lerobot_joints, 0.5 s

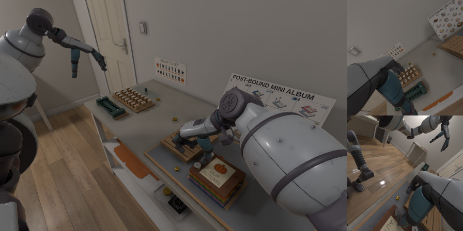R joints 129 53 -87 116 123 -68 -50, 591 -86 905, -1 3 -100, -32 95 3, 41, tips 22 14 151, 23 96 143, 9 54 93. L joints 8 78 73 125 89 -98 23, 490 527 1084, 0 0 -100, -100 0 0, 119, tips 21 14 152, 30 -130 154, 6 -130 154. Torso joints 264. Base. Camera 279 -374 1353, 53 65 -55, 76 -65 -3
{"right_j1.pos": 129.5, "right_j2.pos": 52.8, "right_j3.pos": -86.5, "right_j4.pos": 115.7, "right_j5.pos": 122.6, "right_j6.pos": -67.8, "right_j7.pos": -50.4, "right_grip.pos": 34, "right_thumb_x.pos": 21.7, "right_thumb_y.pos": 13.8, "right_thumb_z.pos": 150.8, "right_index_x.pos": 22.9, "right_index_y.pos": 95.9, "right_index_z.pos": 142.8, "right_middle_x.pos": 8.8, "right_middle_y.pos": 54.3, "right_middle_z.pos": 93.4, "left_j1.pos": 8.2, "left_j2.pos": 77.7, "left_j3.pos": 72.5, "left_j4.pos": 124.7, "left_j5.pos": 89.4, "left_j6.pos": -98.0, "left_j7.pos": 23.1, "left_grip.pos": 100, "left_thumb_x.pos": 21.4, "left_thumb_y.pos": 13.5, "left_thumb_z.pos": 151.9, "left_index_x.pos": 29.9, "left_index_y.pos": -129.6, "left_index_z.pos": 153.6, "left_middle_x.pos": 5.8, "left_middle_y.pos": -130.1, "left_middle_z.pos": 154.5, "t1.pos": 264.4, "forward.pos": 0.0, "left.pos": 0.0, "turn_left.pos": 0.0}

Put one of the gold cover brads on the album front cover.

{"right_j1.pos": 131.3, "right_j2.pos": 54.6, "right_j3.pos": -88.3, "right_j4.pos": 121.5, "right_j5.pos": 114.3, "right_j6.pos": -58.8, "right_j7.pos": -31.9, "right_grip.pos": 15, "right_thumb_x.pos": 24.4, "right_thumb_y.pos": 31.8, "right_thumb_z.pos": 133.0, "right_index_x.pos": 25.4, "right_index_y.pos": 83.8, "right_index_z.pos": 135.2, "right_middle_x.pos": 8.8, "right_middle_y.pos": 54.3, "right_middle_z.pos": 93.3, "left_j1.pos": 8.2, "left_j2.pos": 77.7, "left_j3.pos": 72.6, "left_j4.pos": 124.6, "left_j5.pos": 89.5, "left_j6.pos": -98.0, "left_j7.pos": 23.1, "left_grip.pos": 100, "left_thumb_x.pos": 21.4, "left_thumb_y.pos": 13.5, "left_thumb_z.pos": 151.9, "left_index_x.pos": 29.9, "left_index_y.pos": -129.6, "left_index_z.pos": 153.6, "left_middle_x.pos": 5.8, "left_middle_y.pos": -130.1, "left_middle_z.pos": 154.5, "t1.pos": 263.6, "forward.pos": 0.0, "left.pos": 0.0, "turn_left.pos": 0.0}
